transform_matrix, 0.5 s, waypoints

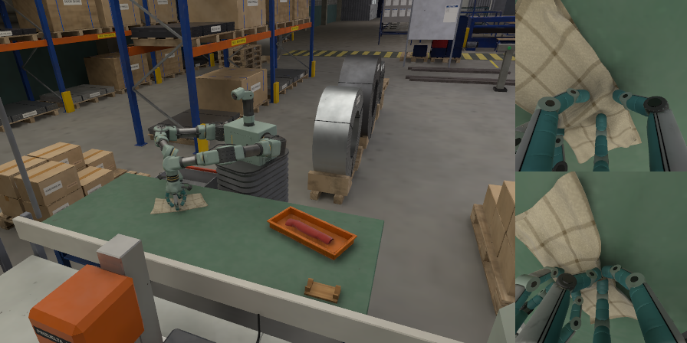R 516 -120 870, 18 24 -96, -98 12 -15, 2, tips 0 -6 146, 9 4 148, -7 7 146. L 573 -49 869, 0 1 -100, 62 79 1, 40, tips 0 28 146, 24 -14 146, -25 -14 146. Base. Camera 1514 1311 1814, -69 -58 -43, -63 77 -3
right matrix: -0.082 -0.981 0.176 0.516 -0.963 0.124 0.238 -0.120 -0.255 -0.150 -0.955 0.870; gripper: 0.002; thumb: 0.000 -0.006 0.146; index: 0.009 0.004 0.148; middle: -0.007 0.007 0.146
left matrix: -0.787 0.617 0.002 0.573 0.617 0.787 0.006 -0.049 0.003 0.006 -1.000 0.869; gripper: 0.040; thumb: 0.000 0.028 0.146; index: 0.024 -0.014 0.146; middle: -0.025 -0.014 0.146
base: 0.000 0.000 0.000

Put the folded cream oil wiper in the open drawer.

right matrix: -0.080 -0.980 0.184 0.515 -0.960 0.125 0.249 -0.120 -0.267 -0.157 -0.951 0.869; gripper: 0.033; thumb: 0.000 0.020 0.128; index: -0.026 -0.015 0.117; middle: 0.022 -0.012 0.120
left matrix: -0.787 0.617 0.002 0.571 0.617 0.787 0.006 -0.050 0.002 0.006 -1.000 0.864; gripper: 0.024; thumb: 0.000 0.020 0.146; index: 0.017 -0.010 0.146; middle: -0.018 -0.011 0.146
